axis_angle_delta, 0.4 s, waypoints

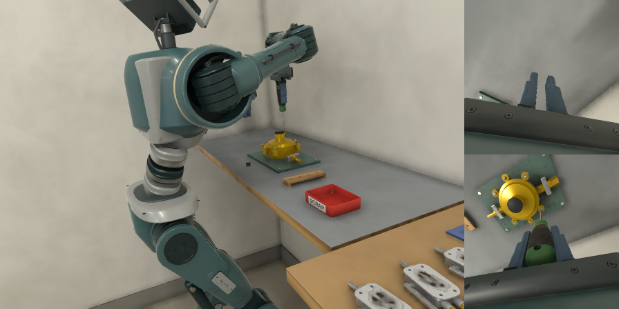R 466 121 214, 2 -1 -100, 32 95 0, 31. L 463 401 130, 0 0 -100, 96 27 0, 15. Base. Camera -234 -866 380, 41 87 -29, 88 -45 -11

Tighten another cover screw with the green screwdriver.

right position: 0.0 0.0 0.0; rotation: 0.00 0.01 1.00 53.2; gripper: 0.0
left position: 0.0 0.0 0.0
base: 0.0 0.0 0.0
